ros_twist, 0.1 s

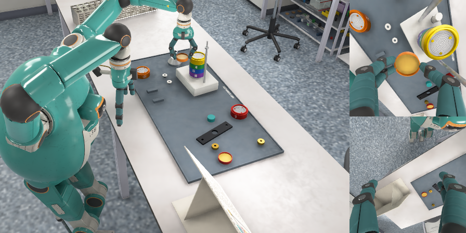R 319 -192 366, 0 0 -100, 1 100 0, 126, tips 0 -75 146, 12 74 147, -12 74 147. L 459 399 191, -1 -1 -100, 100 1 -1, 49, tips 0 33 145, 12 -33 147, -12 -33 147. Base. Camera 544 -1090 1108, -6 76 -65, 100 9 1

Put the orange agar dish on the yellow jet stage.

right_twist: {linear: {x: 0.000, y: 0.000, z: 0.000}, angular: {x: 0.00, y: 0.00, z: 0.00}}
right_gripper: {position: 0.126}
right_thumb: {thumb_x: 0.000, thumb_y: 0.000, thumb_z: 0.000}
right_index: {index_x: 0.000, index_y: 0.000, index_z: 0.000}
right_middle: {middle_x: 0.000, middle_y: 0.000, middle_z: 0.000}
left_twist: {linear: {x: 0.088, y: 0.060, z: 0.027}, angular: {x: -0.05, y: 0.07, z: -0.20}}
left_gripper: {position: 0.034}
left_thumb: {thumb_x: 0.000, thumb_y: 0.000, thumb_z: 0.000}
left_index: {index_x: 0.000, index_y: 0.000, index_z: 0.000}
left_middle: {middle_x: 0.000, middle_y: 0.000, middle_z: 0.000}
cmd_vel: {linear: {x: 0.000, y: 0.000}, angular: {z: 0.00}}
